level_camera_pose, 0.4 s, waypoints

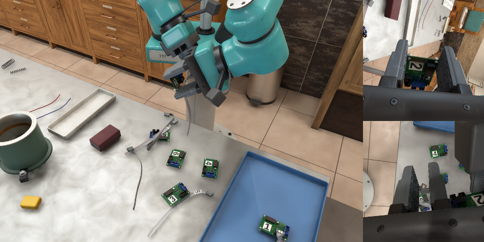R 37 352 561, 52 77 -37, -25 -28 -93, 16. L -15 343 486, -87 49 9, -46 -86 21, 39. Camera 1395, -1 68 73, 100 1 0
R509588390552577463475472407016 L496586371413549509454414521039

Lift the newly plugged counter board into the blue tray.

R508588388553574458473468409007 L496586371413549509454414521026
